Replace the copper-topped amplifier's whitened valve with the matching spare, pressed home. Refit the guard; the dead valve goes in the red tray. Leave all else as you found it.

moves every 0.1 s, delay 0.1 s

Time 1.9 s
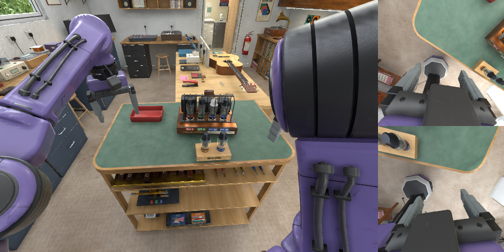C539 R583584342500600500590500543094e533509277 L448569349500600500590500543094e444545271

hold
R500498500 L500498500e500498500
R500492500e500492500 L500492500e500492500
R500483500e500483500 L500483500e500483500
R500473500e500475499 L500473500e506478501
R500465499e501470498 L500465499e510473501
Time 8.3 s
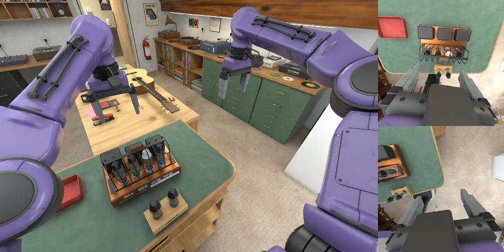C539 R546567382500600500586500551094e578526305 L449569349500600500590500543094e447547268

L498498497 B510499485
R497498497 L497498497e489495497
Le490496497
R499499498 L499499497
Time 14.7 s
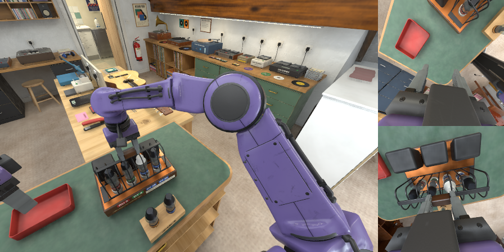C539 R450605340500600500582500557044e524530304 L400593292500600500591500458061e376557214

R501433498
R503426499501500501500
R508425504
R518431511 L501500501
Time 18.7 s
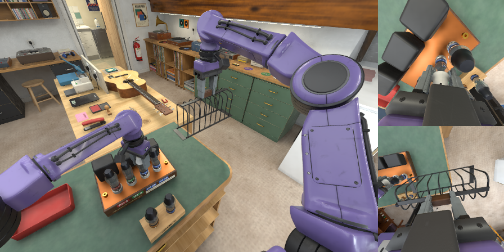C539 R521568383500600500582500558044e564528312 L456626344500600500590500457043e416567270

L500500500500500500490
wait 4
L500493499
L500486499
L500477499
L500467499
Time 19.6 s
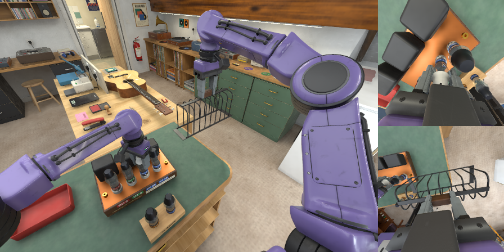C539 R521569383500600500582500558044e564528311 L456626343500600499590500457043e416566270

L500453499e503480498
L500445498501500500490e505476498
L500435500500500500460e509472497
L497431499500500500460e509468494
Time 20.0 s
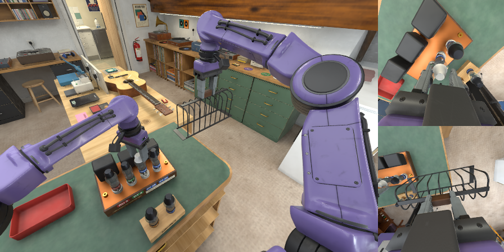C539 R521569383500600500582500558044e564528312 L456612344500600500590500457036e416561270

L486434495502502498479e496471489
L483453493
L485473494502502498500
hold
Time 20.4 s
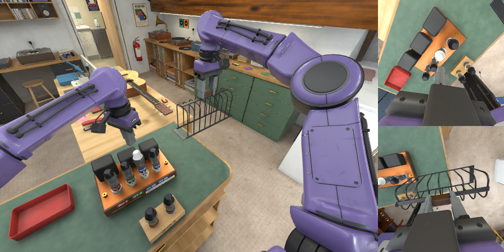C539 R521569383500600500582500558044e564528312 L452593343502600502590499456000e416552267

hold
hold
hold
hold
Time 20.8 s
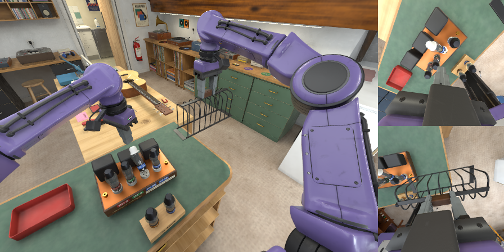C539 R521569383500600500582500558044e564528312 L452592342502600502590499455000e415551266

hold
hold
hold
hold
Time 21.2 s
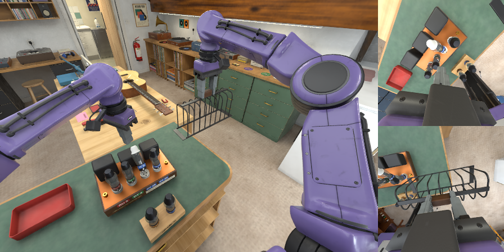C539 R521569383500600500582500558044e564528312 L452592342502600502590499455000e416551266

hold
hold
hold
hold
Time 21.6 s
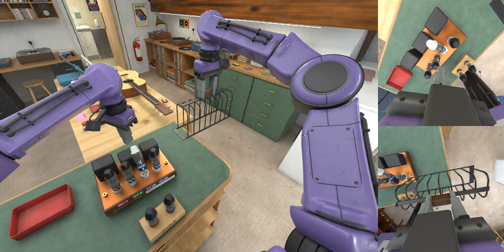C539 R521569383500600500582500558044e564528312 L452592342502600502590499455000e415551266

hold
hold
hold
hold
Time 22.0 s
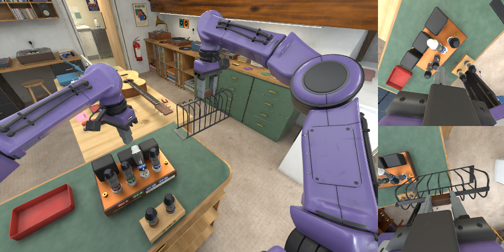C539 R521569383500600500582500558044e564528312 L452592342502600502590499455000e415551266

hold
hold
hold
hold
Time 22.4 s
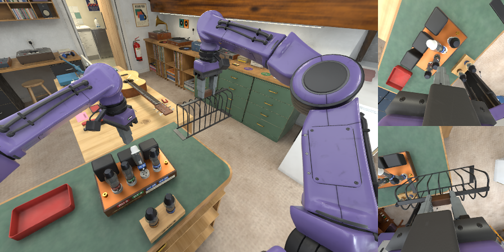C539 R521569383500600500582500558044e564528312 L452592342502600502590499455000e415551266

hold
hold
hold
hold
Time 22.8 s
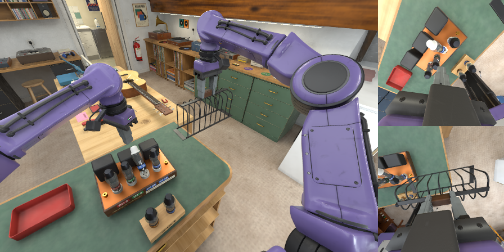C539 R521569383500600500582500558044e564528312 L452592342502600502590499455000e415551266

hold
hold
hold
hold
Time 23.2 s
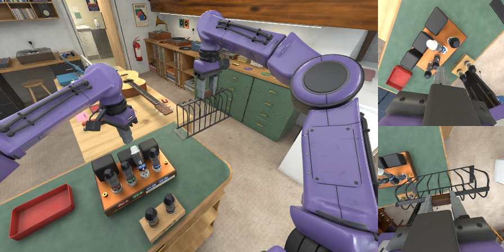C539 R521569383500600500582500558044e564528312 L452592342502600502590499455000e415551266

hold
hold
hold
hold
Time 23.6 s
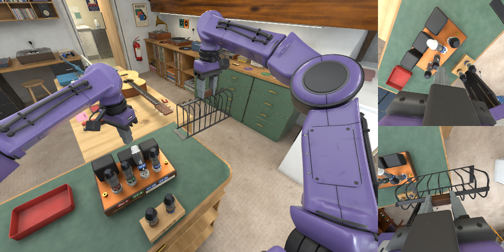C539 R521569383500600500582500558044e564528312 L452592342502600502590499455000e415551266

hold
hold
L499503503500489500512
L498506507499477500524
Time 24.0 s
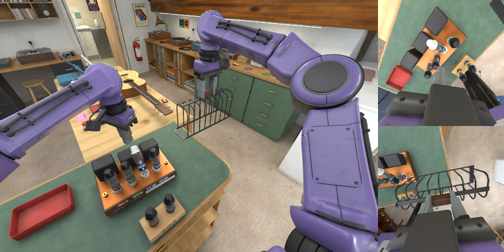C539 R521569383500600500582500558044e564528312 L452592342502600502590499456000e415551266

L497508511499466500500
L497509513499462500512e514499506
L497510513499461500500e514501506
L497510513499461501512e516502506
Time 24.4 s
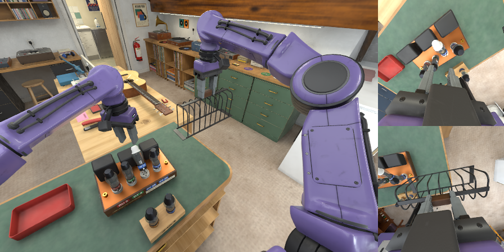C539 R521569383500600500582500558044e564528312 L451594346502600502599499487036e418550267

L496510512499461501500e515503505
L497510511499461501513
L497511510500461500500
L498513509500463500500
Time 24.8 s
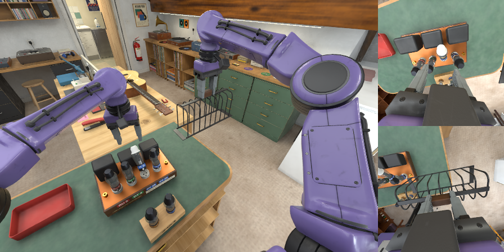C539 R521569383500600500582500558044e564528312 L450597350500600500596499529061e424551269

L498517508500472500500
L498521507500482500500
L498526505
L499528503
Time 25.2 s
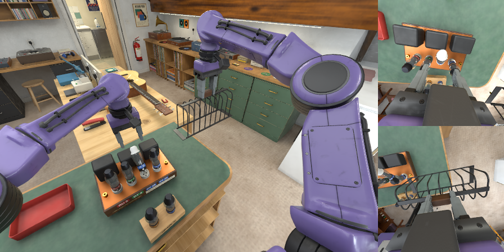C539 R521569383500600500582500558044e564528312 L449603352500600500583500556061e427552271

L499522501
hold
hold
hold
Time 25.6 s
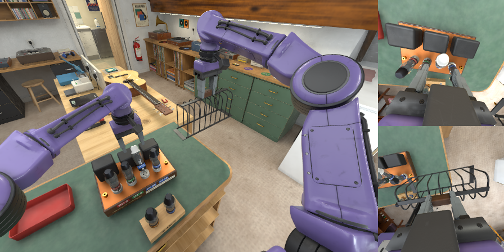C539 R521569383500600500582500558044e564528312 L449610353500600500582500557061e426555272

hold
hold
hold
hold
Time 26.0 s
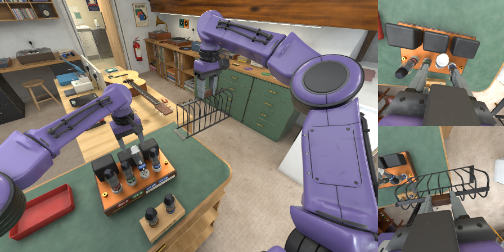C539 R521569383500600500582500558044e564528312 L449610353500600500582500557061e426555272

hold
hold
hold
hold
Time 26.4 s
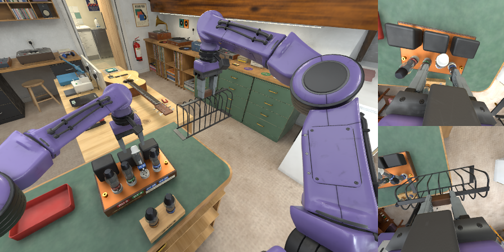C539 R521569383500600500582500558044e564528312 L449610353500600500582500557061e426555272

hold
hold
hold
hold
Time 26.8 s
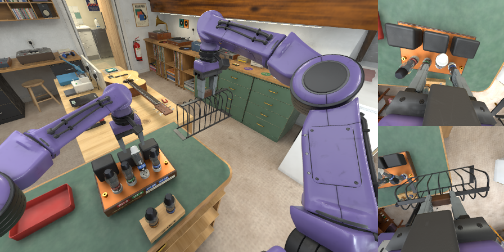C539 R521569383500600500582500558044e564528312 L449610353500600500582500557061e426555272

hold
hold
hold
hold
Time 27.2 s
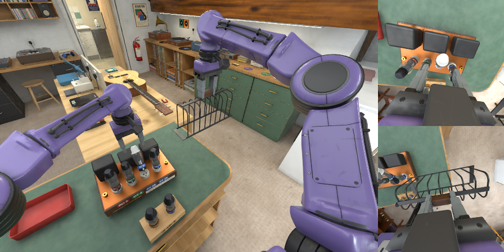C539 R521569383500600500582500558044e564528312 L449610353500600500582500557061e426555272

hold
hold
hold
hold
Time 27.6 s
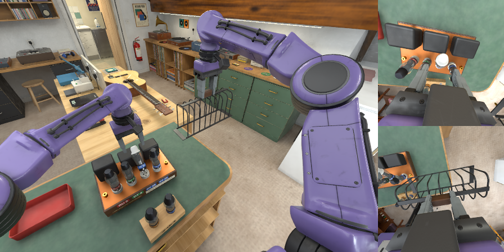C539 R521569383500600500582500558044e564528312 L449610353500600500582500557061e426555272

hold
hold
hold
hold
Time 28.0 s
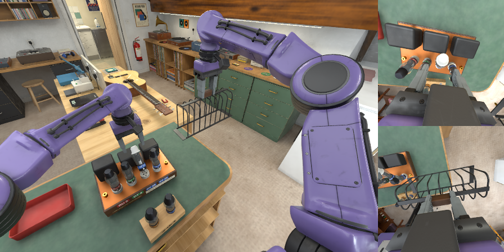C539 R521569383500600500582500558044e564528312 L449610353500600500582500557061e426555272

hold
hold
hold
hold
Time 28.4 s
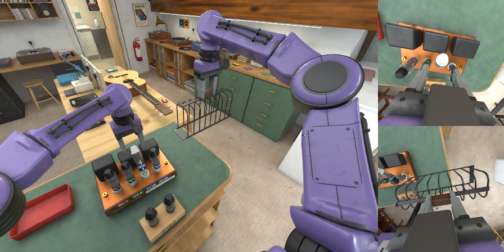C539 R521569383500600500582500558044e564528312 L449610353500600500582500557061e426555272

hold
hold
hold
hold
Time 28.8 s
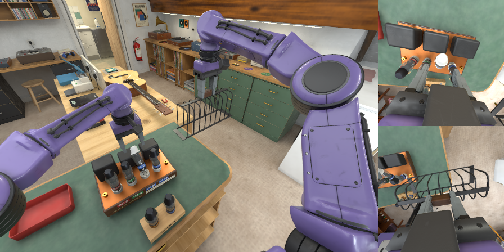C539 R521569383500600500582500558044e564528312 L449610353500600500582500557061e426555272

hold
hold
hold
hold
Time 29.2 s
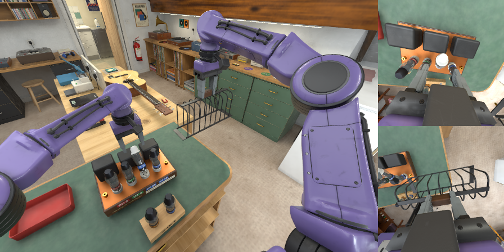C539 R521569383500600500582500558044e564528312 L449610353500600500582500557061e426555272

hold
hold
hold
hold
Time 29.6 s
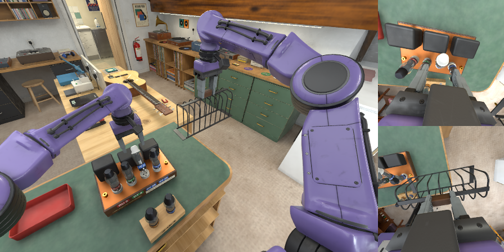C539 R521569383500600500582500558044e564528312 L449610353500600500582500557061e426555272

hold
hold
hold
hold
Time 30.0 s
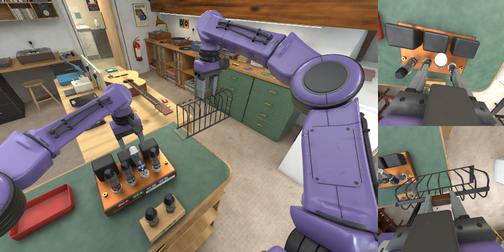C539 R521569383500600500582500558044e564528312 L449610353500600500582500557061e426555272

hold
hold
hold
hold
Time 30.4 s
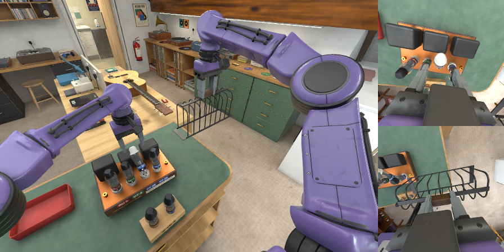C539 R521569383500600500582500558044e564528312 L449610353500600500582500557061e426555272

hold
hold
L501511500500500500505
L501522501500500500507e498513503
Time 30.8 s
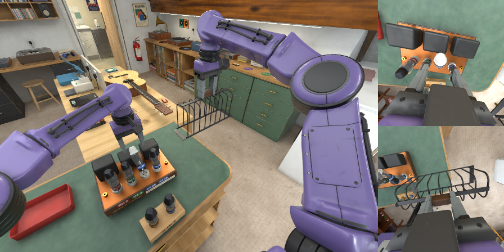C539 R521569383500600500582500558044e564528312 L449610353500600500582500557061e426555272

L501533501
L500536501
L500536500
L500532499
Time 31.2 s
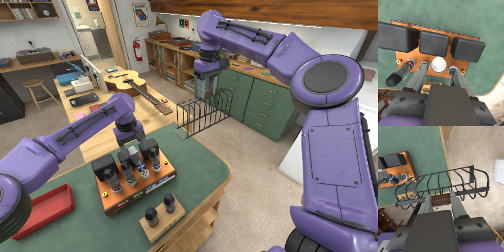C539 R521569383500600500582500558044e564528312 L449619353500600500582500557068e426559272

L500522499
L500512499500500500500
hold
L500501500500500500460
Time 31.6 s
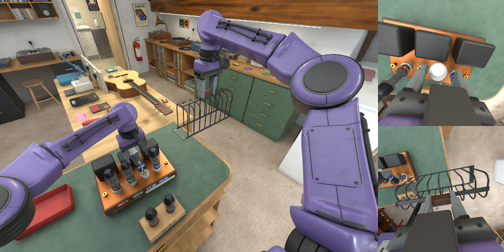C539 R521568383500600500582500558044e564528312 L449626353500600500582500557068e425562273

L500500499500500500460
L500500499500500500460
L500500499500500500490
L500500499500500500490
L500500499500500500490
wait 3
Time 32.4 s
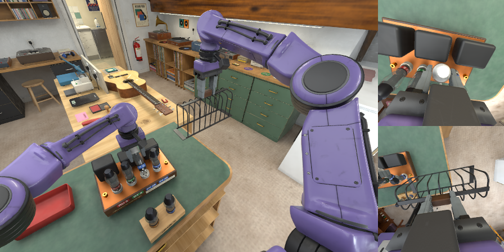C539 R521569383500600500582500558044e564528312 L449626353500600500582500557043e425562273

hold
L500492500
L499483501
L498470502
L498460503e508488500
L497447503e511485500
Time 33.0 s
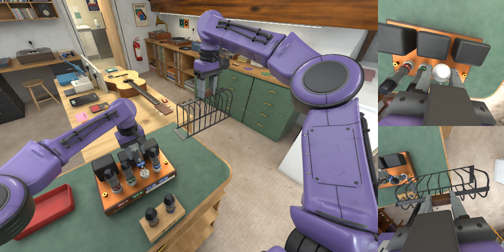C539 R521569383500600500582500558044e564528312 L449621354500600500582500557043e426561273

L497436503e516483499
L496429502
L493428500500499500500
L480438492499493496500
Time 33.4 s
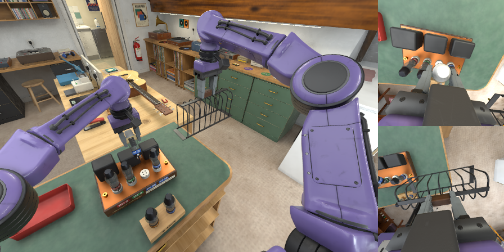C539 R521569383500600500582500558044e564528312 L448602355500600500582500557043e430556273

L466453482499486492500
L450472473498479488500
L441487467497475485500e427487466
L436498463497473483500e424495461
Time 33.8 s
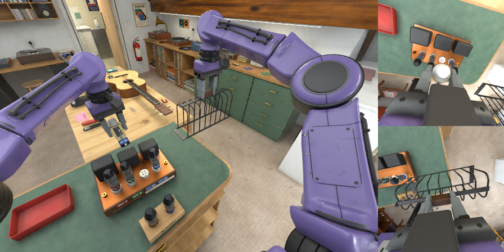C539 R521569383500600500582500558044e564528312 L438588350508600500573494568043e426549269

L436504462497473483500e428501458
L438509463497472483500e434507455
L439514464497472483500
L440522465497471483500
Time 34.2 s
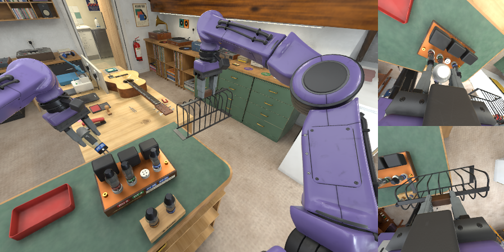C539 R521569383500600500582500558044e564528312 L419588340525597502549486586043e404548257

L441528466497471483500
L444534468497471483500e458524455
L447539471497472483500
L450544473497473483500
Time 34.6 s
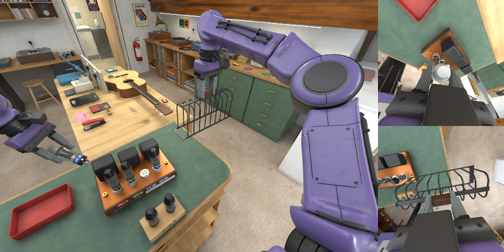C539 R521568383500600500582500558044e564528312 L401597330540591509517482597043e388552243

L452547475497473484500
L454550476497473484500
L454551476498473485500
L454552476498473485500
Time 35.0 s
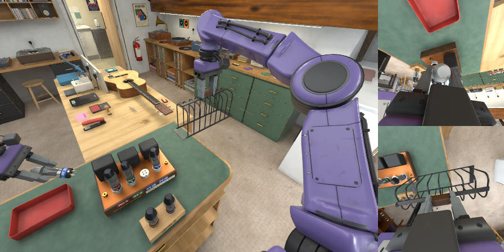C539 R521568383500600500582500558044e564528312 L386611322552583520486485598043e380561231

L454553477498474485500e489531472
L455552478498474484500
L456550479498475485500
L461543481498478487500
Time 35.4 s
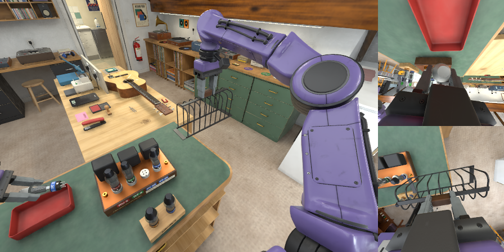C539 R521568383500600500582500558044e564528312 L372627316558575533457493590043e375570223

L469534484498482490500
L480521490499488494500
L490511495
hold
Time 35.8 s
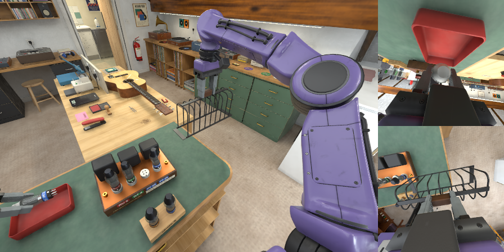C539 R521568383500600500582500558044e564528312 L362638311558569543441500581043e375576220

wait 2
L500499499
L500500499
L500508499
L500517499
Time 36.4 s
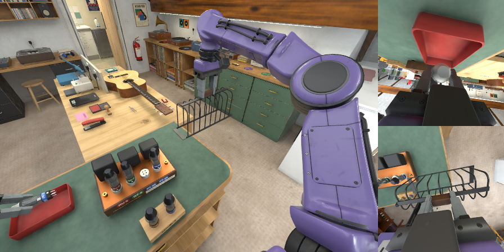C539 R521568383500600500582500558044e564528312 L362638311558569544440500580043e375577220

L500529500
L500535500
L500535499499500501500
L500529499499500501513
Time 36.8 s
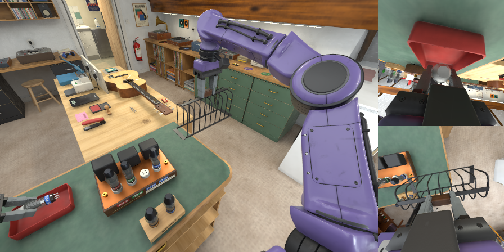C539 R521568383500600500582500558044e564528312 L362645311558569544440500580043e375580222

L500519499
hold
L500504499500500500500
L500501499
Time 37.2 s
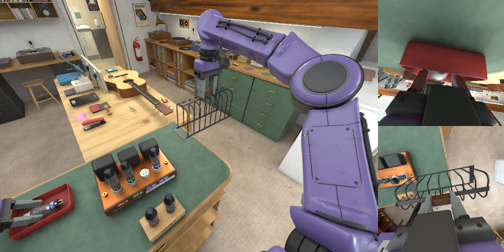C539 R521568383500600500582500558044e564528312 L362653311558570543440500580056e376583225

hold
hold
L498489498
L497477496
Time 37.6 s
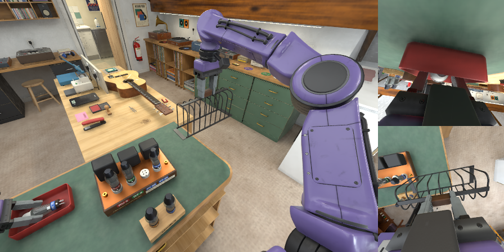C539 R521568383500600500582500558044e564528312 L362653311558569543440500580056e376583225

L501461494500503501500e495484483
L512451492498507503500
L530452493497514506500
L547458495495520508503
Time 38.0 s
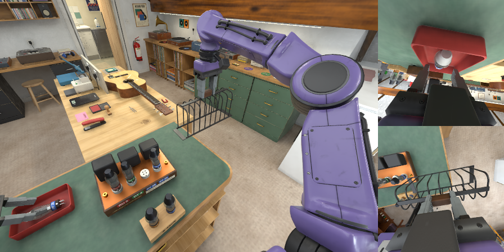C539 R521569383500600500582500558044e564528312 L363643309558571541443500582056e375579221

L561467496494524510500
L567471497494526511500
L569473497495526512500e502479505
L569474498496527512500e504481510
